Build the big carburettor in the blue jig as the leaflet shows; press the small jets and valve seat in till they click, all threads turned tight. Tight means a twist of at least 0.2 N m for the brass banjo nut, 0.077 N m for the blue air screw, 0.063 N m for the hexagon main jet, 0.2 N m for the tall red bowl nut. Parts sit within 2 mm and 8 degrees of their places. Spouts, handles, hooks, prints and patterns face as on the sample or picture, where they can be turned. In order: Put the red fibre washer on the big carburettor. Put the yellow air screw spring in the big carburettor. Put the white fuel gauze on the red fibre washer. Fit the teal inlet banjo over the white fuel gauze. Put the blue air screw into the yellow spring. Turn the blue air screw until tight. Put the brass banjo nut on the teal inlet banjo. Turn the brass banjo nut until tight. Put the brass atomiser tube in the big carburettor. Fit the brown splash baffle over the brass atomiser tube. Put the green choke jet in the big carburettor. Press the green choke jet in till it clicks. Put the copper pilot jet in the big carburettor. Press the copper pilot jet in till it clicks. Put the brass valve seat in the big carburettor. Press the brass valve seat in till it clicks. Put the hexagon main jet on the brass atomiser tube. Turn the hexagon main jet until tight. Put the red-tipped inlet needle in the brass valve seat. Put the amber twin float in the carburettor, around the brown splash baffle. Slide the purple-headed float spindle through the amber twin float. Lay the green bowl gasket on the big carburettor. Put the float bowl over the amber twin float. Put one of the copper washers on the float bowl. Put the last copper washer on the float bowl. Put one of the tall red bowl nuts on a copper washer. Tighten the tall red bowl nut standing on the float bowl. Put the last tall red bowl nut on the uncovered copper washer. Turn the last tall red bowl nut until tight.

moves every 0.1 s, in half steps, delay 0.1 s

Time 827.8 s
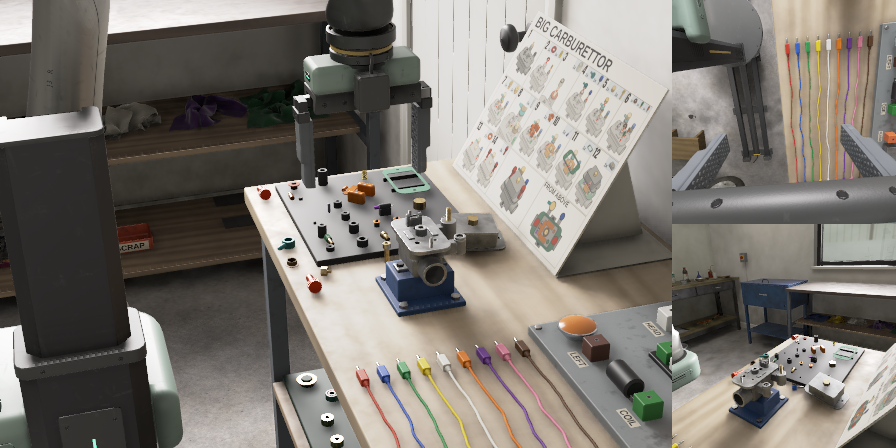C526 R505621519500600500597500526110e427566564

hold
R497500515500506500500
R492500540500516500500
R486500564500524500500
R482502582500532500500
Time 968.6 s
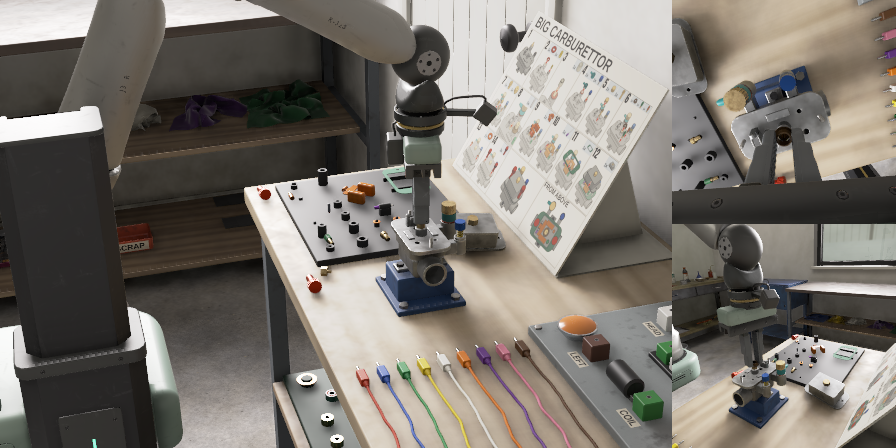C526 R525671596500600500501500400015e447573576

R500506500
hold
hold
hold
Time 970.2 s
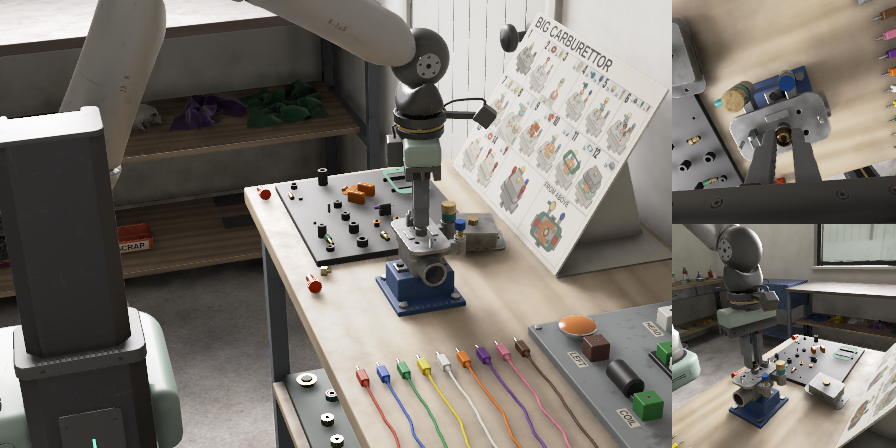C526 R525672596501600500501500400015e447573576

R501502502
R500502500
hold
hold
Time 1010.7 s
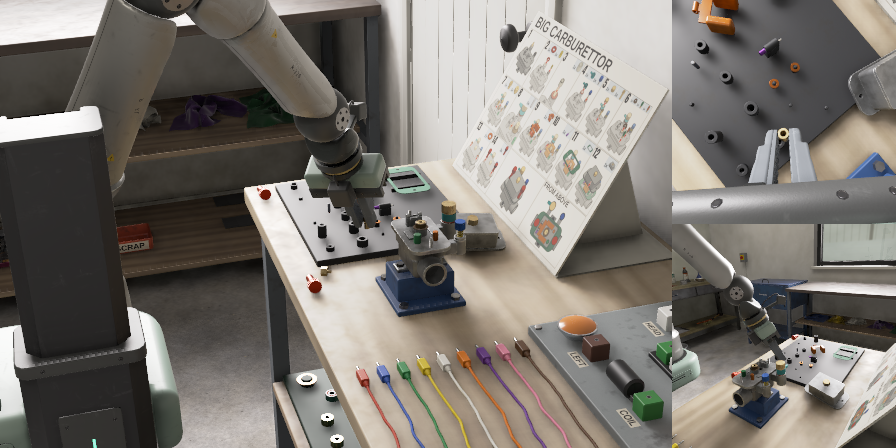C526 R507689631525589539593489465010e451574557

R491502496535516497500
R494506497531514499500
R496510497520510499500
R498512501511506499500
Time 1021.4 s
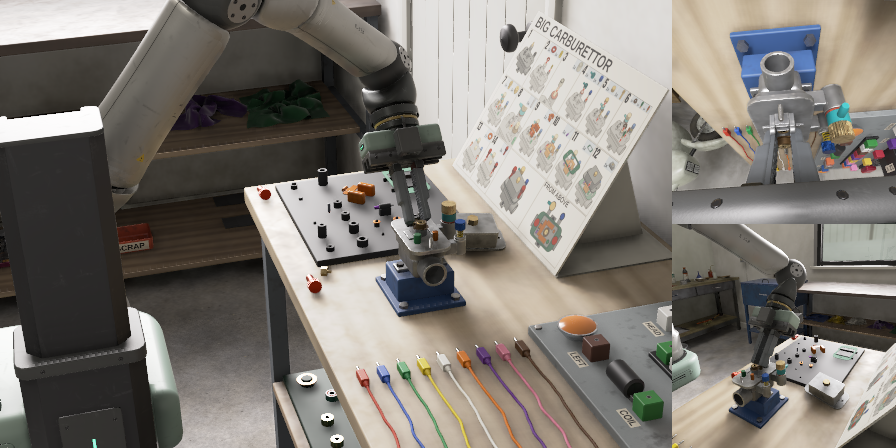C526 R524673599517577438596500527016e465583575

hold
hold
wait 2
R500494500502506499500
R500486500504512498500
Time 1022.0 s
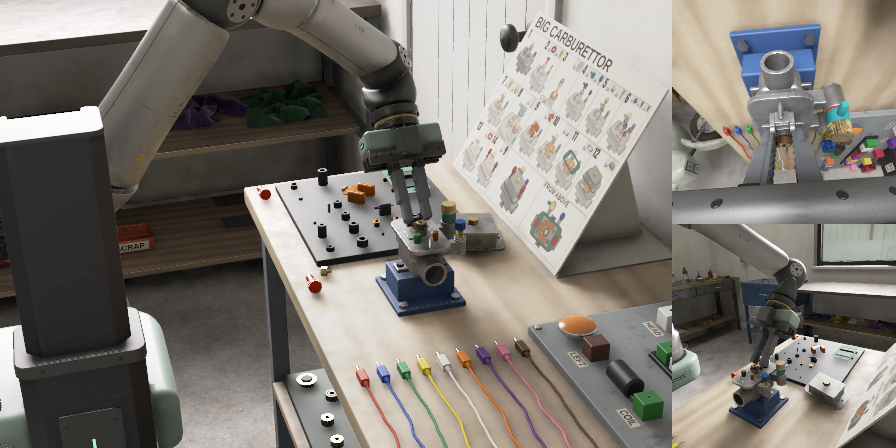C526 R524673599517577438596500526016e465583575

R500486500509520495500
R500490500512528493500
R500490500514530493500
R501492502514530493500e500500487
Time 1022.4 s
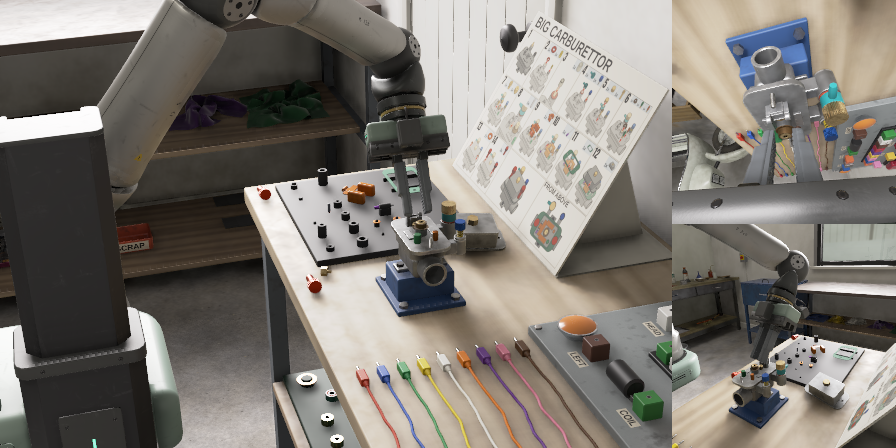C526 R525670599510581442599495509016e464582574

R499492503514532493500
R499492503514532493514
R499490503513532491500
R499492503513532491500
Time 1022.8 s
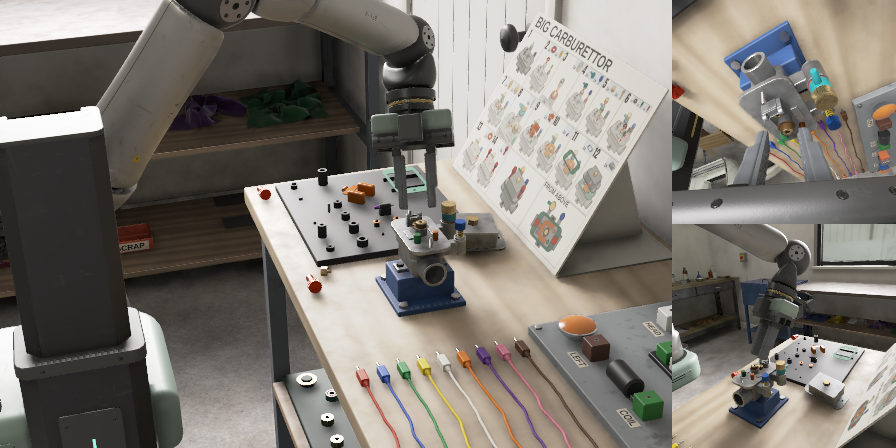C526 R524668600502586449598488484030e464582572

R500494504514532493500
R498494505516532492500
R497498506514532493500
R498500508514530493500
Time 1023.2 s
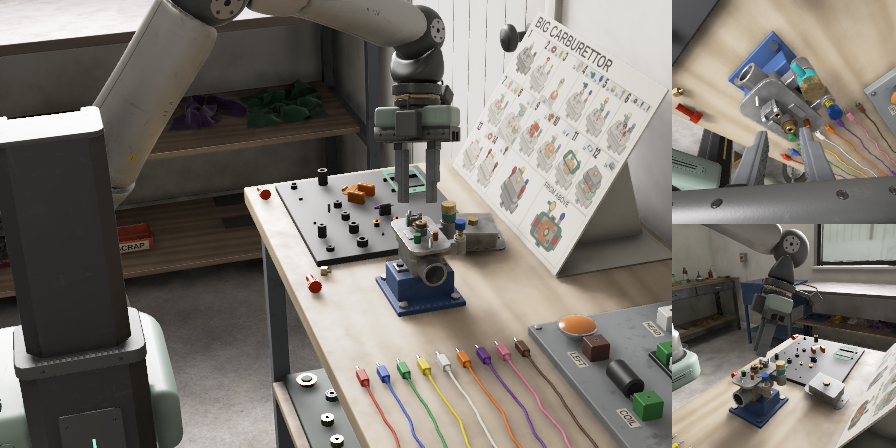C526 R524667601496591459590485459030e462580571

R500502509514530493500e495496487
R498504508514532493500e494496485
R498506508514532493500
R497504506514532493500
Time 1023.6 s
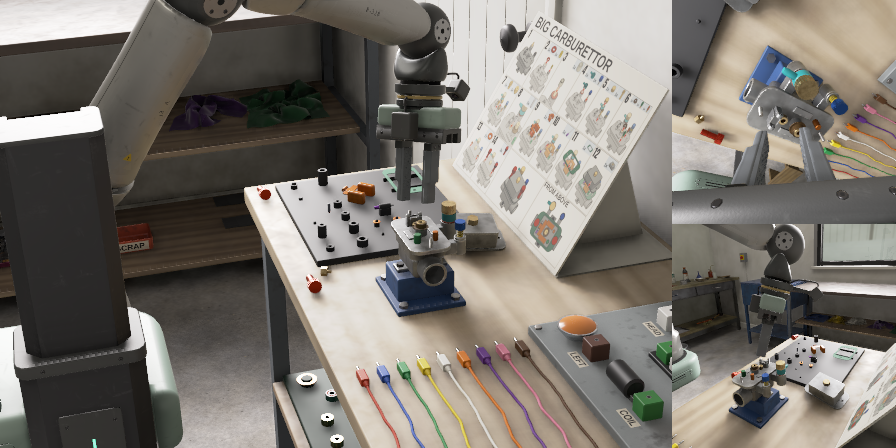C526 R524668603493595471577486438030e461580569

R498504505514532493500
R499504507514530493500
R499506507514530493500
R497506506515532490500
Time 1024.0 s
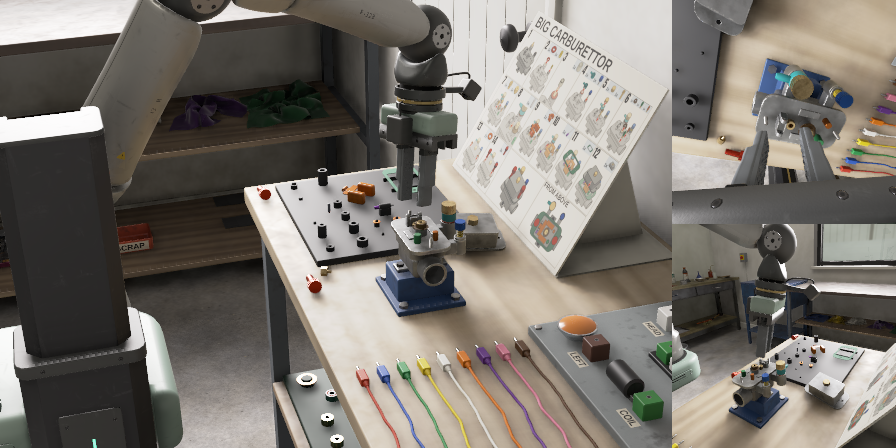C526 R523669604493598483559490420030e458578567

R498506505515532490500
R498506505514532493500
R500506504514532493500
R498508505514528493500e485492490
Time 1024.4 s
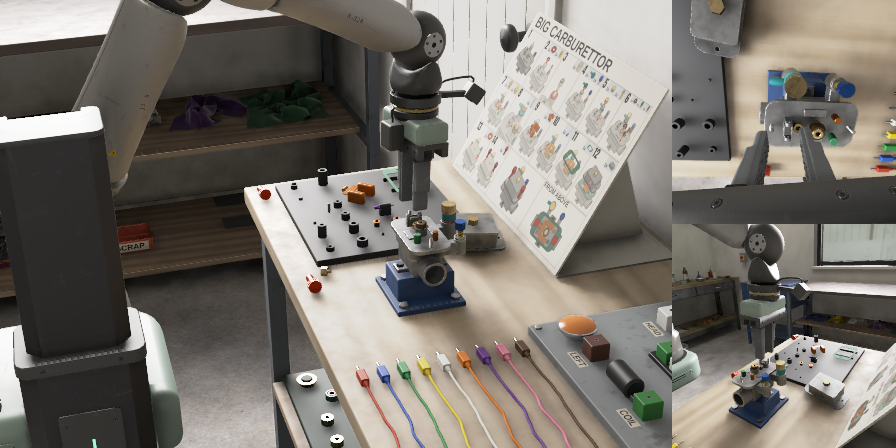C526 R523670606497600495537496407030e454576566

R499512503509518495500e494498489
R500518500
R498516501
R500512500
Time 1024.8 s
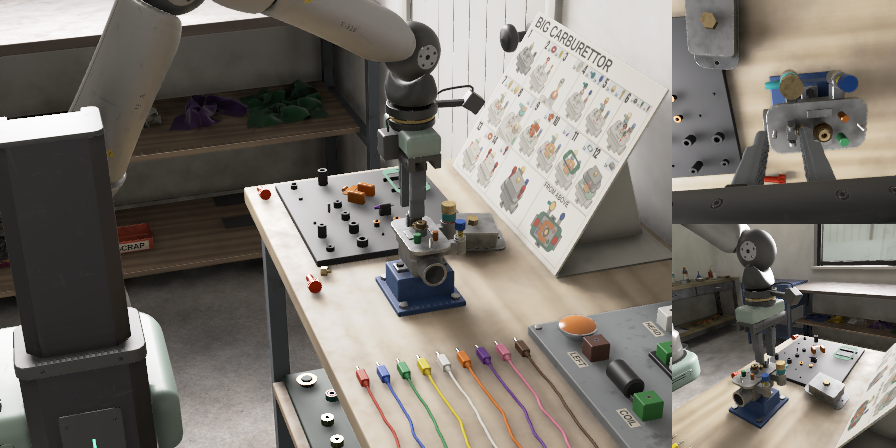C526 R523673606500600500526500403030e452575565

R500510500
R500508500
R500508500
R500508500
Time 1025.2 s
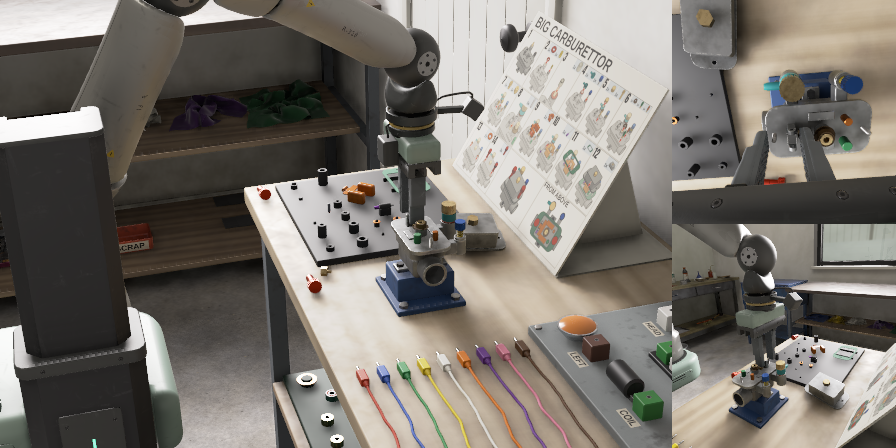C526 R523675606500600500526500404030e453575565

R500510500
R500514500
R500518500
R500522500
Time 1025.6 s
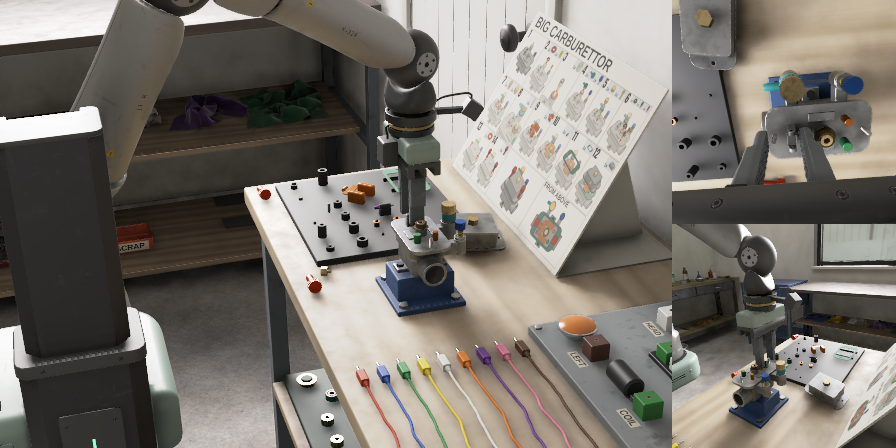C526 R523675606501600499526499404030e453575565

R500526500
R500530500
R500530500
R500532500
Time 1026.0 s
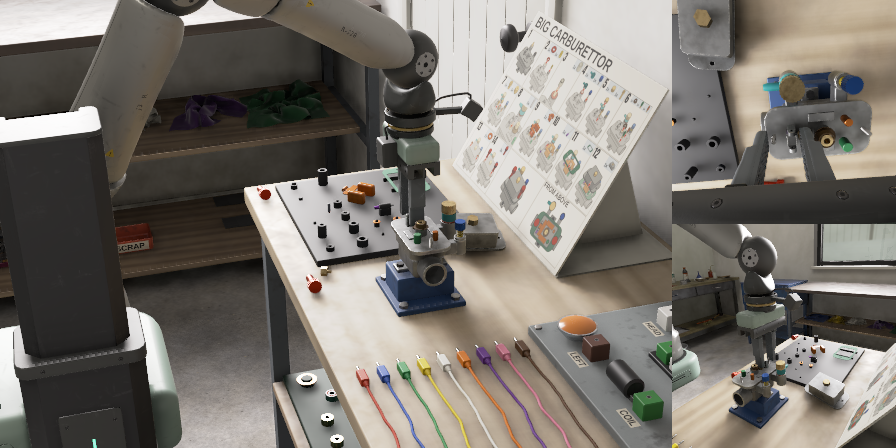C526 R523676606501600498526498404030e454575565

hold
hold
R500522500
R500508500
R500488500
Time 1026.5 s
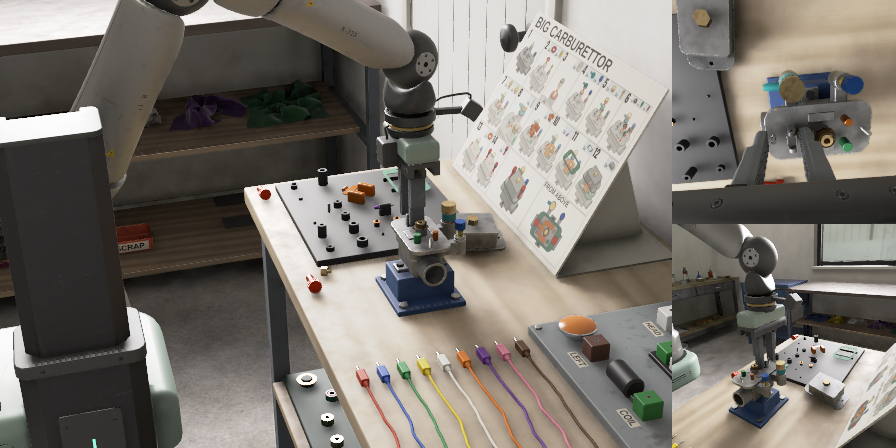C526 R523676606501600498526498404030e453576566

R495468503504502503500
R472466506503510501500
R448484512502520499500
R431516516500526500500
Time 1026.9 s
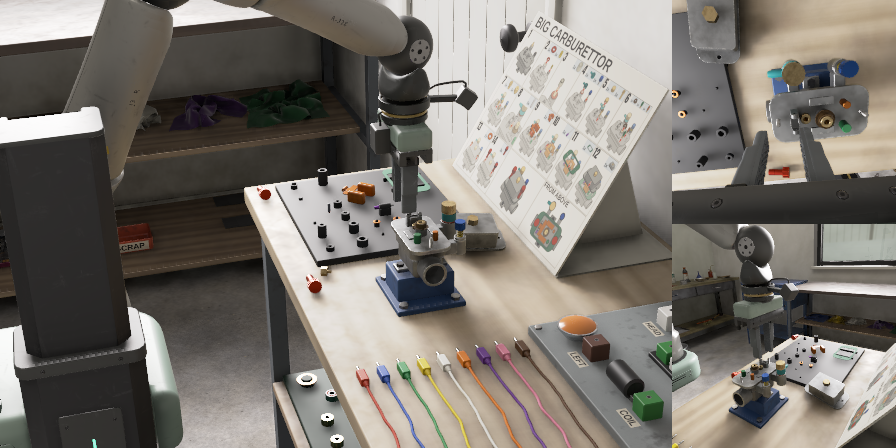C526 R518670607500600500521500402030e449574566

R427546516500526500488
R427560516500526500500e479492507
R429562515500526500500
R434562512500524500500
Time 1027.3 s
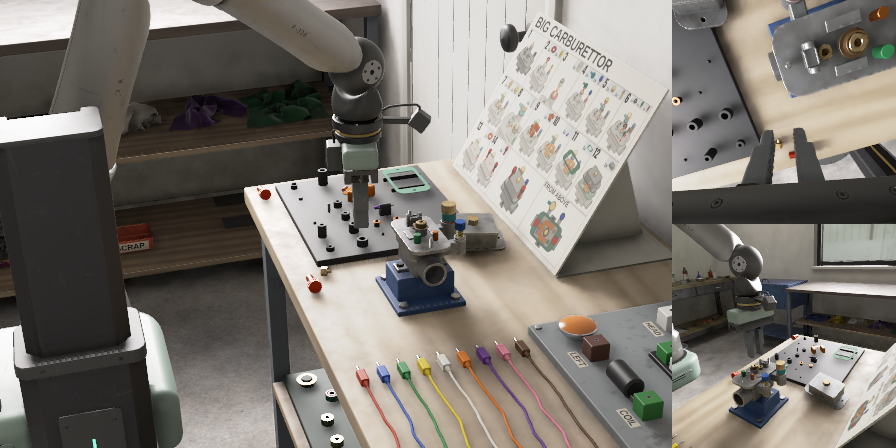C526 R503680610500600500501500400018e441570568

R439558514500522500500
R456548510501518502500
R472538506501514502500
R484530504500508500500
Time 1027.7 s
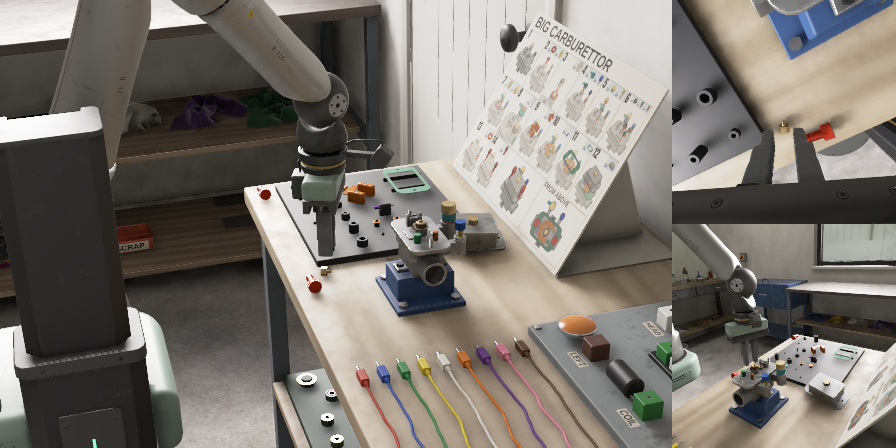C526 R491692613500600500485500401018e441570571

R494522501
R500512500500502500500
R500504500
hold
